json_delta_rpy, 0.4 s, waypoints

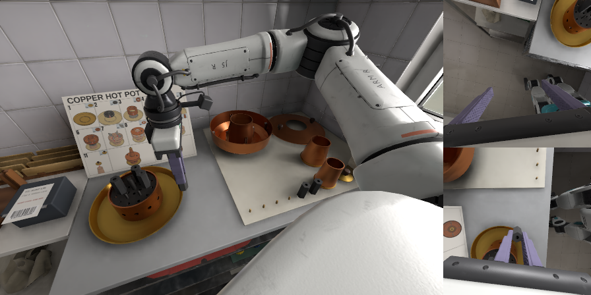R 438 -161 1020, -1 -1 -100, -86 51 1, 23. L 331 290 1129, 0 0 -100, 0 -100 0, 128. Base. Head -40 40. Camera 136 -54 1367, 59 -49 -64, -64 -77 0

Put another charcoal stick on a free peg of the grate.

{"right": {"position": {"x": 93.6, "y": 132.3, "z": 31.9}, "rotation": {"roll": 0.6, "pitch": -0.4, "yaw": -20.1}, "grip": 0.00}, "left": {"position": {"x": 0.0, "y": 0.1, "z": -0.1}, "rotation": {"roll": -0.1, "pitch": 0.0, "yaw": 0.0}}}
